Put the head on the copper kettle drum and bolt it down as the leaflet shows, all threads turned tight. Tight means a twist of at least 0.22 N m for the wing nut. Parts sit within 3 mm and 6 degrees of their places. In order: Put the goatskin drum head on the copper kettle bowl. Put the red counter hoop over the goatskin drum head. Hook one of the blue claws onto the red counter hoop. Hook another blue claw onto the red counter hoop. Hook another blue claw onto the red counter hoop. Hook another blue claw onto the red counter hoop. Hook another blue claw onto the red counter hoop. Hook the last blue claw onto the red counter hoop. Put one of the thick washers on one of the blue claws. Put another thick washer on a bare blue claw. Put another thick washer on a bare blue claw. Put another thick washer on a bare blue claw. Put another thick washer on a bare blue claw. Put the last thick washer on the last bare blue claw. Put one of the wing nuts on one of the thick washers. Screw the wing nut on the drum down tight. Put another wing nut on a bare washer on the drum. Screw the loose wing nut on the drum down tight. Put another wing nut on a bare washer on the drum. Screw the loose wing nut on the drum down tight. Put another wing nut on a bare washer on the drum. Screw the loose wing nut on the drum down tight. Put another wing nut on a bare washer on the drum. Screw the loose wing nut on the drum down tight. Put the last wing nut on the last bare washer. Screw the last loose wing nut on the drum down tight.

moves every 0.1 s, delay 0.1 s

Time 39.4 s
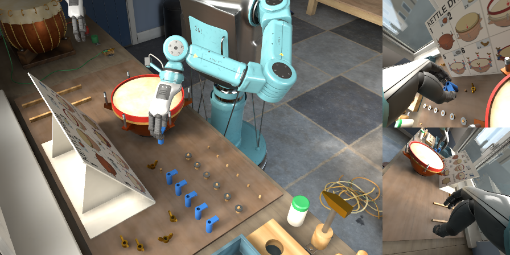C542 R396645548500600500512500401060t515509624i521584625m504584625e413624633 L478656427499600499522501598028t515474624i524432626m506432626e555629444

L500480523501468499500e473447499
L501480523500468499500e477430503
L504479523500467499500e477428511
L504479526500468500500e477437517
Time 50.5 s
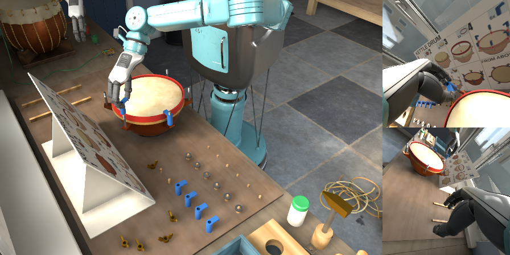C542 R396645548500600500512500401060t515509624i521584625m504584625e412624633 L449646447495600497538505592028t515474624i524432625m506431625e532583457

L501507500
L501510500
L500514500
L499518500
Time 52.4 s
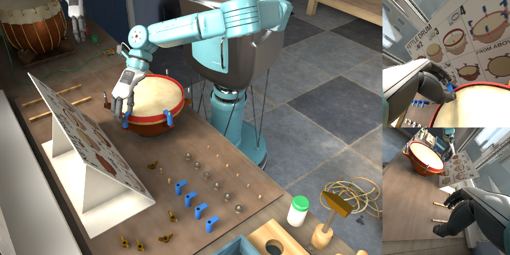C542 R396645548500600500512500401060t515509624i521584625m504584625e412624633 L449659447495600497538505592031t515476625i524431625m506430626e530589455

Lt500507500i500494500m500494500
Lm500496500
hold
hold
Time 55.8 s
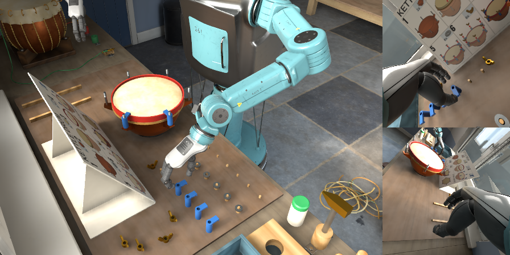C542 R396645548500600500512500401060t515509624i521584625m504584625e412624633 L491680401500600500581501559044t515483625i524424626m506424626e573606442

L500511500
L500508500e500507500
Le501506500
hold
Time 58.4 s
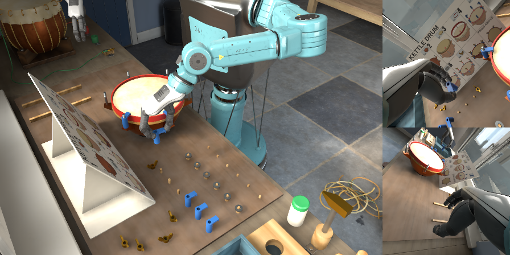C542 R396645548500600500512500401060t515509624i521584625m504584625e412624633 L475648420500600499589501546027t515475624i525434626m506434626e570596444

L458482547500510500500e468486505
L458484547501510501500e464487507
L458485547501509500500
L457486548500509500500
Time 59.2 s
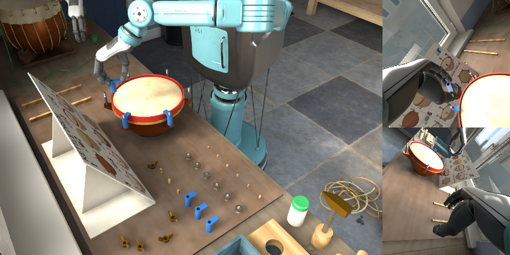C542 R396644548500600500512500401060t515509624i521584625m504584625e412624633 L441636461500600499598500521027t515475624i525434626m506434626e538585453

L474513529500504501500
L483519518500503501500
L492519509
L498515503
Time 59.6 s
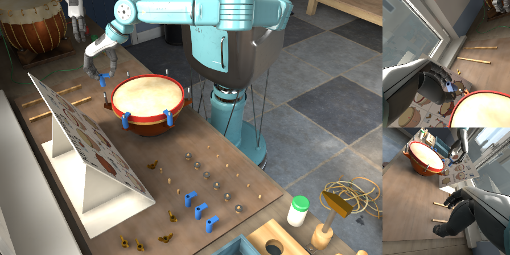C542 R396645548500600500512500401060t515509624i521584625m504584625e412624633 L431642472500600500599500516027t515475624i525433626m506434626e526587459

hold
L500502500
hold
hold
L501502498501498501500
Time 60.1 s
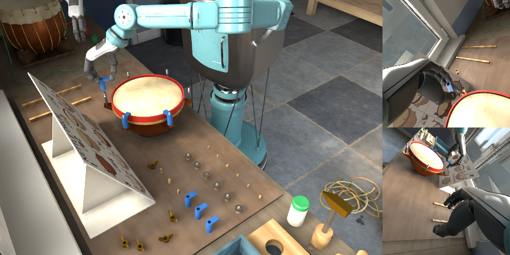C542 R396645548500600500512500401060t515509624i521584625m504584625e413624633 L431644473499600500599501516027t515475624i525433626m506434626e525589458

L502504498502497502500e503499498
L502506498502497502500e504499498
L501505499
L500506500
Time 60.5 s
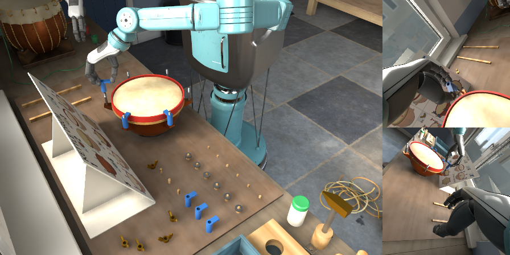C542 R396645548500600500512500401060t515509624i521584625m504584625e412624633 L431646472497600502598502519027t515475624i525433626m506434626e526589458

L500507500
L499510500
L500514500
L500518500
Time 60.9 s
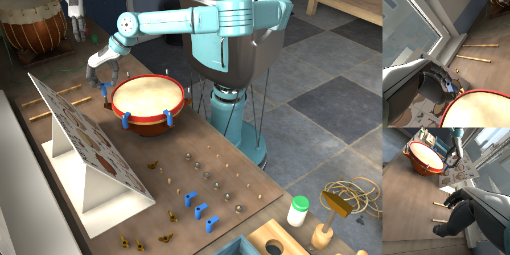C542 R396645548500600500512500401060t515509624i521584625m504584625e413623633 L431650472497600502598503519027t515475624i525433626m506434626e526590457

L500520500
L500517500t500492499i499506499
L501512500
L500507500
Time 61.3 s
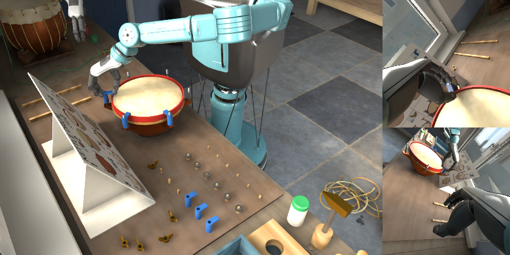C542 R396645548500600500512500401060t515509624i521584625m504584625e413623633 L431658472497600502598502519027t515476624i525434626m506434626e525594457

L500504500
hold
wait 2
Lt501496499i499503499m500502499
Lt501500500i500501500m500501500
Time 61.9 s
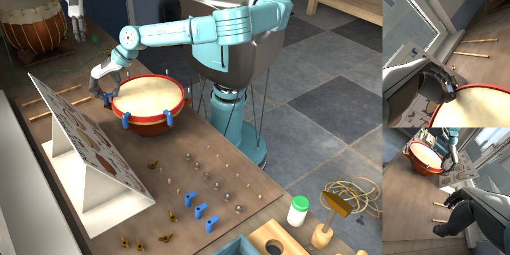C542 R396645548500600500512500401060t515509624i521584625m504584625e413623633 L431659472497600502598502519027t514476625i525434626m506434626e525595457

Lt500501500i500499500m500499500
Lt500501500i500498500m500498500
L500500500t500502500i500497500m500497500
Lt500503500i500497500m500497500
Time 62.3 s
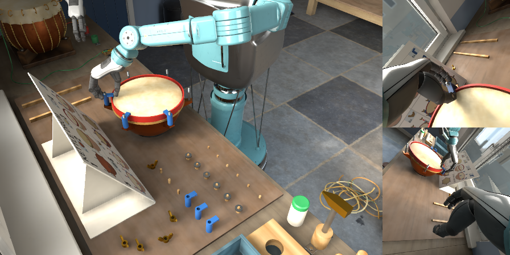C542 R396645548500600500512500401060t515509624i521584625m504584625e413623633 L431659472497600502598502519030t514478625i525433626m506433626e525595457

Lt500507500i500491500m500491500
Lt500505500
Li499494499
Lt501500499
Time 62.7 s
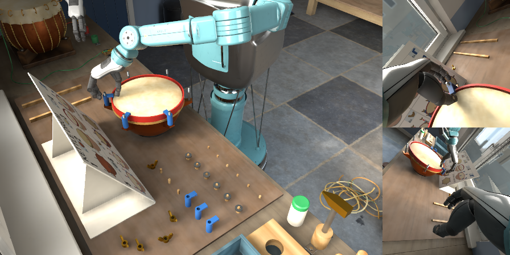C542 R396645548500600500512500401060t515509624i521584625m504584625e413623633 L431659472497600502598503519043t514483625i525425626m506426626e525595457

hold
Li500501500
L500494500i500501500
L500484500e502489502
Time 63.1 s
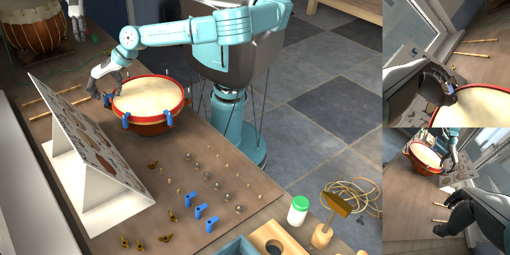C542 R396645548500600500512500401060t515509624i521584625m504584625e413623633 L431659472497600502598502519044t515483624i524423625m506423626e525595457

L501470499e503483503
L503459497499499500500e507479503
L511455487499497500500
L523460474500495499500
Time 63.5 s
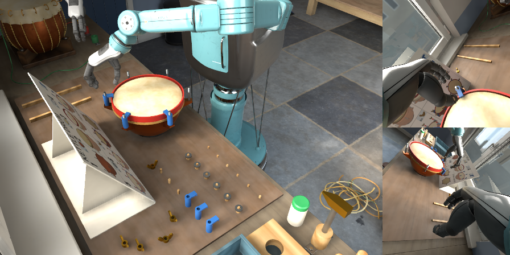C542 R396645548500600500512500401060t515509624i521584625m504584625e412624633 L432645471497600501598503520044t515483624i524424625m506423626e527589457

L532473462501495499500
L538489455500494500500e539498484
L541504453500493500500e541501485
L541512453500493499500
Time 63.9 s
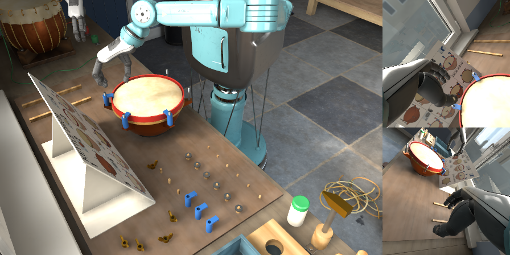C542 R396645548500600500512500401060t515509624i521584625m504584625e412624633 L446636454497600501596503529044t515483624i524424625m506423626e540585452

L541517453500493499500
L540521454500493499500
L540521454500492499500e533513491
L540521454499492499500e531512495
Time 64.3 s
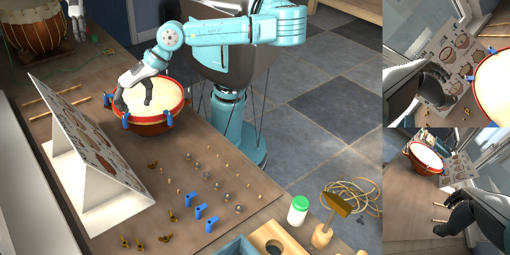C542 R396645548500600500512500401060t515509624i521584625m504584625e412624633 L462644434498600501592502538044t515483624i524424625m506423626e557590446

L540522454499493499500e529514496
L539523455500493499500e526516497
L538524455500493499500e522515498
L538525456499493499500e520516499
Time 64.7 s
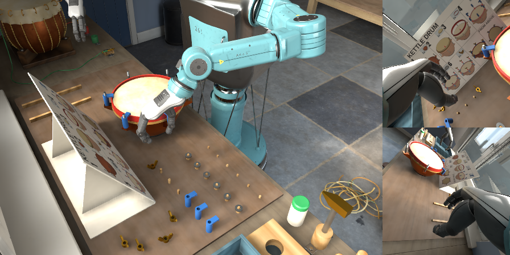C542 R396645548500600500512500401060t515509624i521584625m504584625e413624633 L479653414499600501588501548044t515483624i524424625m506423626e569596444

L537528458499494499500e516517499
L533529462499495500500e512517499
L526531469500496500500e506515499
L519530477500497500500
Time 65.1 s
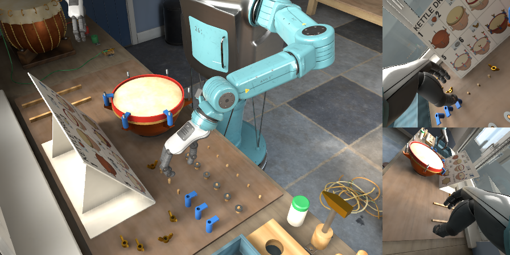C542 R396645548500600500512500401060t515509624i521584625m504584625e413624633 L493665397499600500583501555044t515483624i524424625m506423626e576603443

L512527486500497500500
L506522493499498500500
L502515498
L500508500
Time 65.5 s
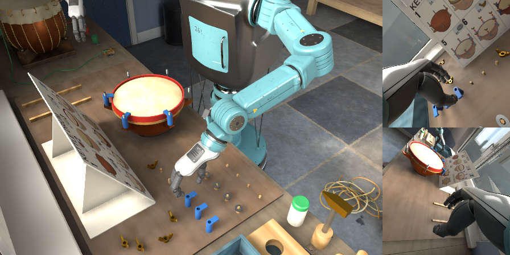C542 R396645548500600500512500401060t515509624i521584625m504584625e412624633 L498676391500600500582501558044t515483624i524424625m506423626e576608443

hold
hold
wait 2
L501507500
L501514500500499500500
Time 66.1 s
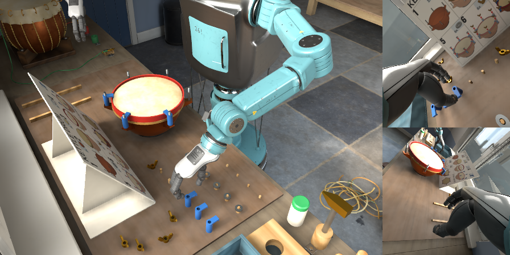C542 R396645548500600500512500401060t515509624i521584625m504584625e412624633 L497677391500600499582501558044t515483624i524424625m506423626e576609443

L502516501
L501514501
L501511500
L500508500
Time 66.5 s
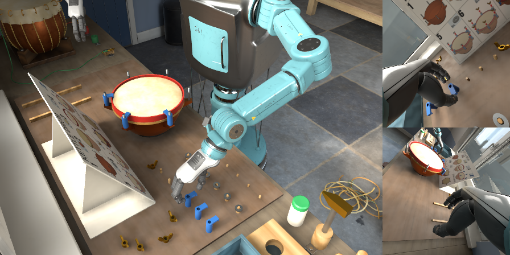C542 R396645548500600500512500401060t515509624i521584625m504584625e412624633 L498683392500600499581501559044t515483624i524424625m506423626e576611442

hold
L500501500
hold
hold
hold
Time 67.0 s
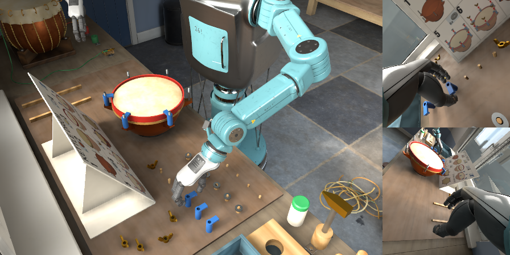C542 R396645548500600500512500401060t515509624i521584625m504584625e412624633 L498685392500600499581501559044t515483624i524424625m506423626e575612442

Lt500495501i500505500m500506500
Lt500490501i500511500m500512500
Lt500489500i500511500
Lt500496499i500502500m500502499
Lt500494498i499501499m500501498
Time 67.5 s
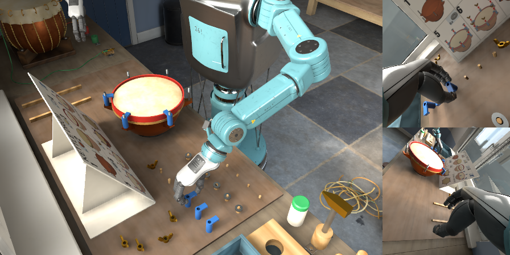C542 R396645548500600500512500401060t515509624i521584625m504584625e412624633 L498685392500600499581501559028t515476625i524433626m506433626e575612442

Lt500493498m500502498
L500494500t500493499i499504499m500505499
L500484500e503491501
L499471501500501500500m500504499e504486501
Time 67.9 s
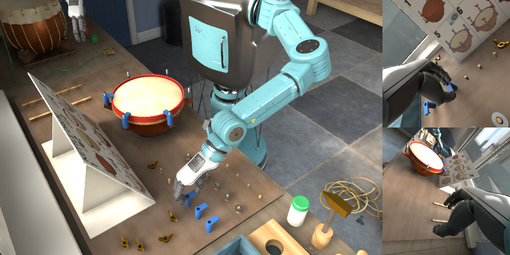C542 R396645548500600500512500401060t515509624i521584625m504584625e412624633 L498683392500600499581501558028t515475624i523432625m506432625e575612442

L499460503500505500500e506486501
L496452508500509500500e507484502
L491447516500512500500
L486448526500514500500
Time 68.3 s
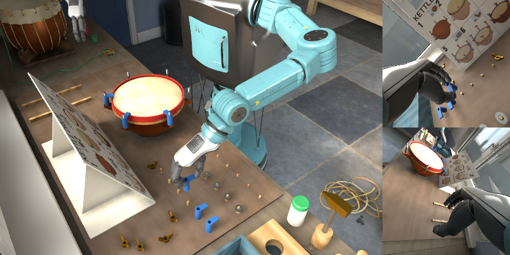C542 R396645548500600500512500401060t515509624i521584625m504584625e412624633 L497666394499600499586501551028t515475624i523433625m506432625e578606443

L482454535501516500500
L478462542501518500500
L475470547500520500500e494487501
L473476550500521500500e488487500
